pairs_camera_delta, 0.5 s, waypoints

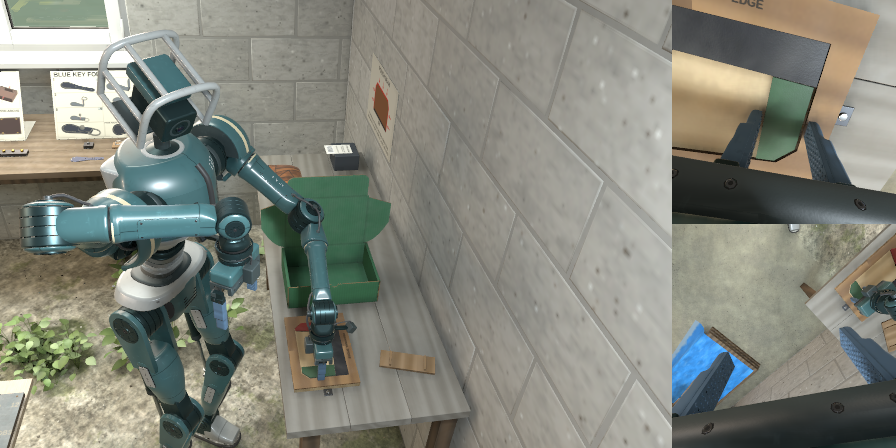R -196 158 1146, -6 80 59, 37 -53 76, 110. L -45 404 1605, -6 83 55, 16 55 -82, 45. Base. Camera 2064, 6 -80 -59

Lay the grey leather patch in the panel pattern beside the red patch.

R: position x=+0 y=+0 z=+0 | L: position x=+1 y=+2 z=-3
